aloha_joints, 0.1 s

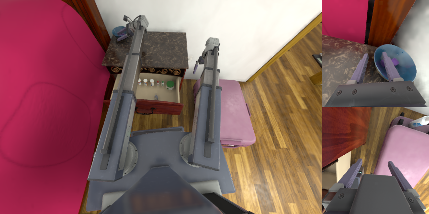R joints 20 89 117 0 -90 -20, 620 -378 202, 0 0 -100, 0 -100 0, 80. L joints -10 219 233 -62 -89 -70, 931 235 330, 17 87 -46, 95 -2 31, 43. Torso joints 321. Camera 22 -7 880, 43 -4 -90, -10 -99 0
[-0.167, 0.219, 0.233, -1.088, -1.549, -1.226, 0.54, 0.350, 0.089, 0.117, 0.000, -1.572, -0.351, 1.00, 0.321]

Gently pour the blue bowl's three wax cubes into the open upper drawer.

[-0.168, 0.219, 0.233, -1.089, -1.549, -1.226, 0.04, 0.350, 0.089, 0.117, 0.000, -1.572, -0.351, 1.00, 0.321]
